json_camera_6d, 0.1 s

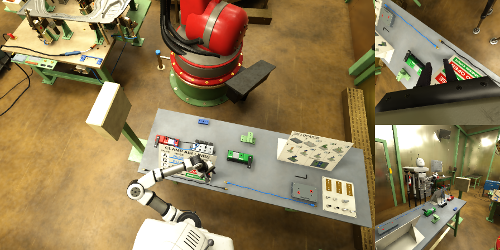R 158 324 1297, 48 49 73, -76 64 8, 30. Base. Camera 1615, -2 -40 -92
{"arm": {"position": [0.158, 0.324, 1.297], "rotation": [0.429, 0.591, -0.683, -0.763, 0.641, 0.075], "gripper": 0.030}, "base": [0.000, 0.000, 0.000]}

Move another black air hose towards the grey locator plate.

{"arm": {"position": [0.158, 0.323, 1.298], "rotation": [0.429, 0.591, -0.684, -0.763, 0.642, 0.075], "gripper": 0.030}, "base": [-0.001, -0.008, -0.006]}
